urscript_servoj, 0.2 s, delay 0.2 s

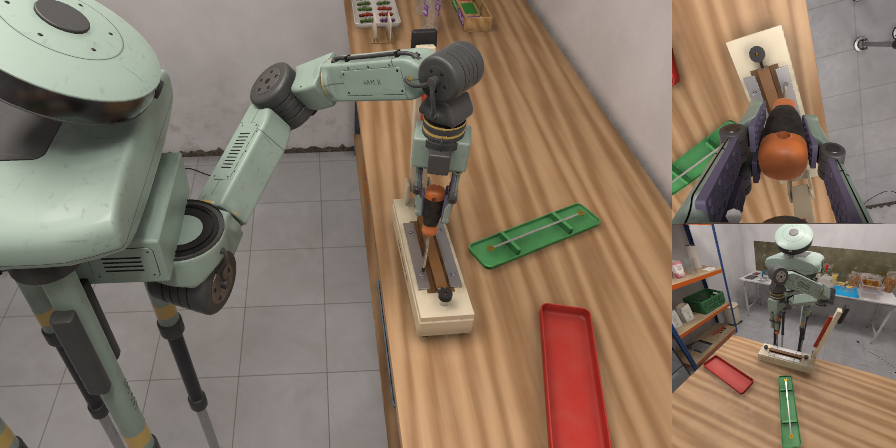R joints -68 112 60 101 -120 -113 58, 626 77 244, 0 0 -100, -97 24 0, 31. Torso joints 603. Base. Camera 443 -657 889, 2 73 -68, 100 -4 -1
servoj([-1.1784, 1.9608, 1.0400, 1.7642, -2.0994, -1.9694, 1.0140])
rq_move(189)
set_torso([0.603])
set_base([0.000, 0.000, 0.0000])

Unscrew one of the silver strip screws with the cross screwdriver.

servoj([-1.1830, 1.9505, 1.0261, 1.7795, -2.0974, -1.9757, 1.9010])
rq_move(209)
set_base([0.000, 0.000, 0.0002])
